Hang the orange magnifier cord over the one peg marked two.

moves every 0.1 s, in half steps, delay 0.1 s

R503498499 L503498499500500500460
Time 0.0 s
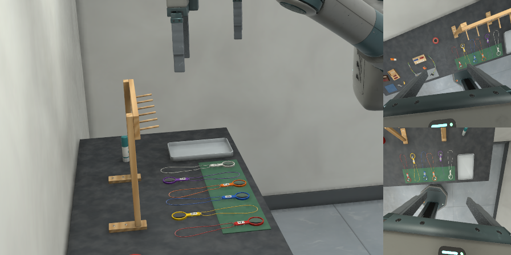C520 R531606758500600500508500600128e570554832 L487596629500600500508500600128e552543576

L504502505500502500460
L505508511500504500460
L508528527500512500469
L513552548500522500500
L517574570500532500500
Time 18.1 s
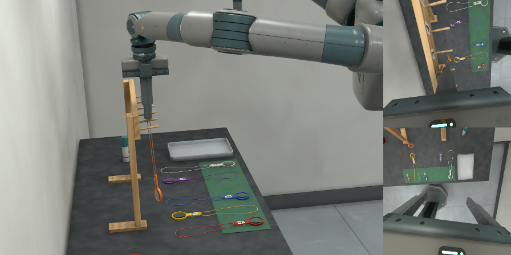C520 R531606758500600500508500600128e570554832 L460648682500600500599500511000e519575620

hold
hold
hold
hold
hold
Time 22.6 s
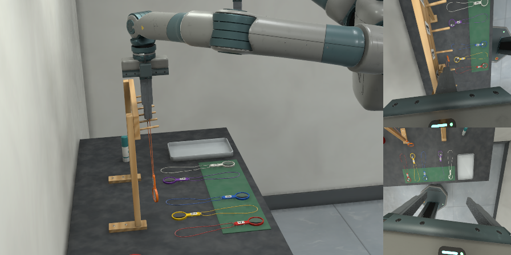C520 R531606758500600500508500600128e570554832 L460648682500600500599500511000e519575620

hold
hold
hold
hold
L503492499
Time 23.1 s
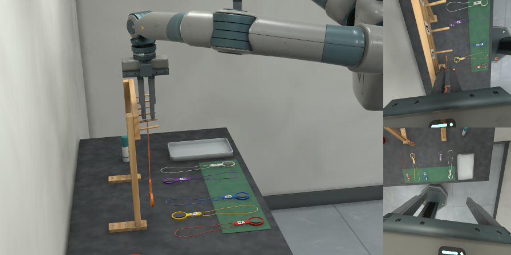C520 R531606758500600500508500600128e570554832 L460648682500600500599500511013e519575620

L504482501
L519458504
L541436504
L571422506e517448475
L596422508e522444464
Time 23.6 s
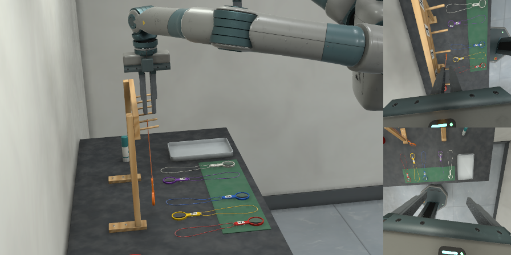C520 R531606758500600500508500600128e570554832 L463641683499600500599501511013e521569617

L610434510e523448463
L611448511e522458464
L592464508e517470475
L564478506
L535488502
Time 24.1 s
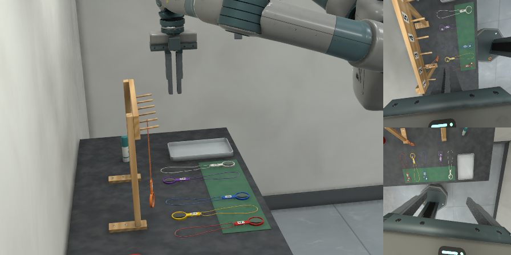C520 R531606758500600500508500600128e570554832 L483630685499600500599501511013e526560610

hold
L508498498
hold
hold
hold
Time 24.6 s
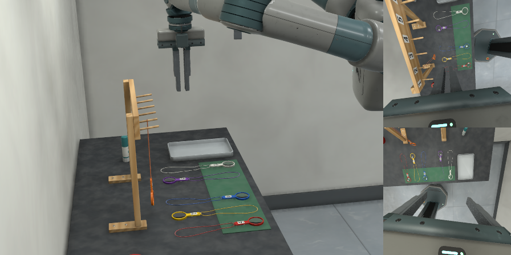C520 R531606758500600500508500600128e570554832 L486629685500600500599500512013e526560610

hold
hold
hold
hold
hold
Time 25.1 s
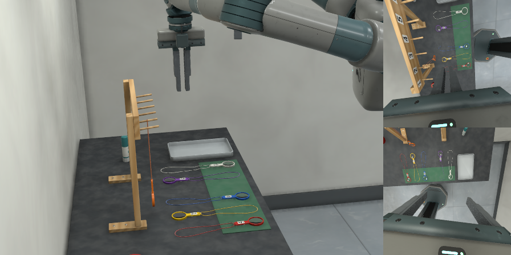C520 R531606758500600500508500600128e570554832 L486629685500600500599500512013e526560610

hold
hold
hold
hold
hold
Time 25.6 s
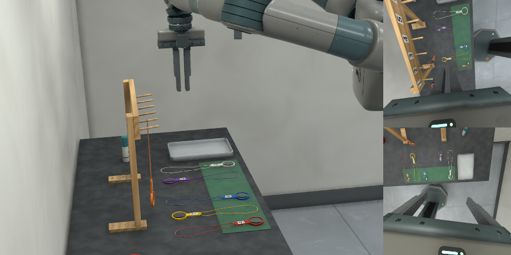C520 R531606758500600500508500600128e570554832 L486629685500600500599500511013e526560610

hold
hold
hold
hold
hold
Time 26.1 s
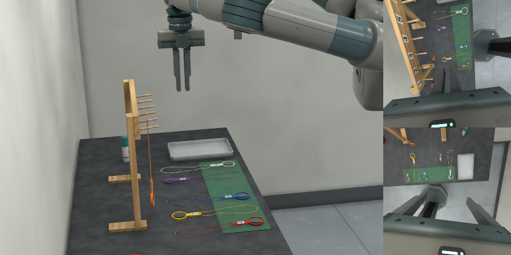C520 R531606758500600500508500600128e570554832 L486629685500600500599500511013e526560610

hold
hold
hold
hold
hold
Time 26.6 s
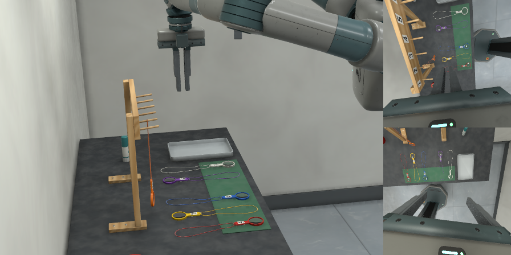C520 R531606758500600500508500600128e570554832 L486629685500600500599500511013e526560610

done
